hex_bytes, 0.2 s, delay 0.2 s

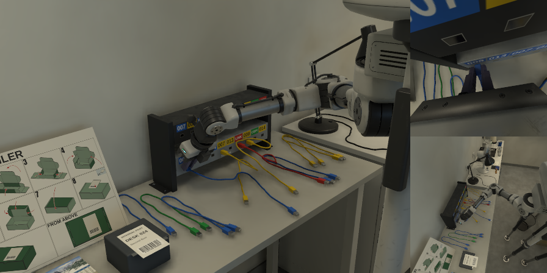R -77 610 1256, -37 82 42, 75 0 66, 13. Camera 1457, -1 38 93, 100 3 0

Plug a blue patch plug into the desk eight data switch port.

802802801800800800C84
